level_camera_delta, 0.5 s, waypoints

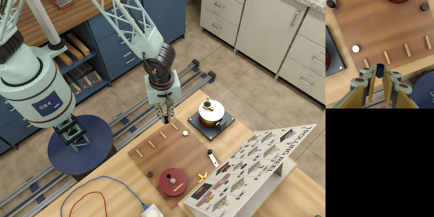R -51 907 555, 0 100 0, -98 0 -19, 15. Camera 1056, -6 83 55, 100 7 0

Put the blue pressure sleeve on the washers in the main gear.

R674431575500500500493
